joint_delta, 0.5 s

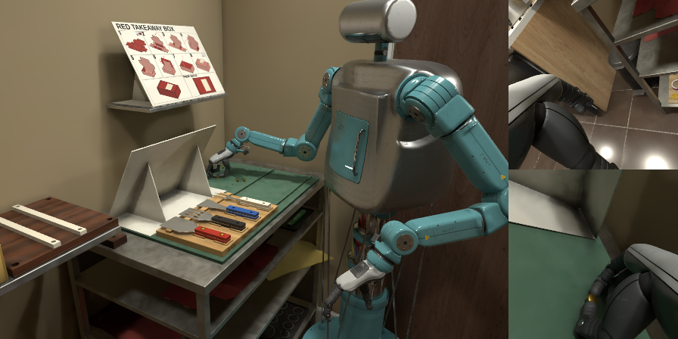R joints 10 20 32 86 33 -65 -30, 452 -506 871, 8 0 -100, 99 -8 8, 2, tips 18 34 106, 19 57 108, 6 44 65. L joints -35 28 4 120 15 -43 16, 270 330 804, 0 0 -100, -100 0 0, 96, tips 15 12 123, 21 -106 124, 4 -106 125. Torso joints 401. Base. Camera 699 999 1432, -25 -91 -32, -96 26 0

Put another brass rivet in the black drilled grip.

R486502499613483416564498t501502499i501496498m500500500 B500500500
